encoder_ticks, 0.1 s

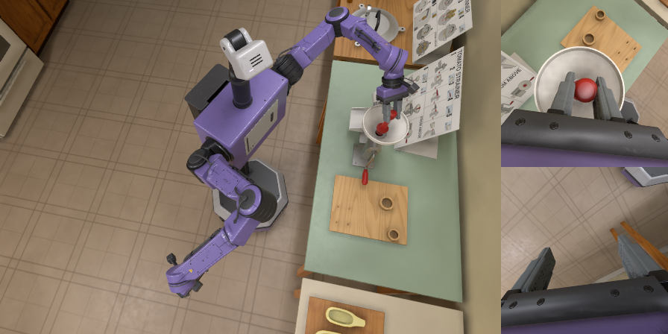R joints 121 0 -73 120 -132 72 50, 248 -568 168, 0 0 -100, 0 100 0, 94. L joints 144 85 60 118 -49 -88 -154, 487 311 358, 47 -32 -82, -56 -83 0, 30. Torso joints 827. Base. Camera 486 -447 1378, -27 27 -93, 79 61 -5
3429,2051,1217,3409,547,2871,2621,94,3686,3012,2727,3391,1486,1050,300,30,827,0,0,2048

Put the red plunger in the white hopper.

3429,2051,1217,3409,547,2871,2621,94,3683,3014,2725,3394,1481,1056,298,0,827,0,0,2048
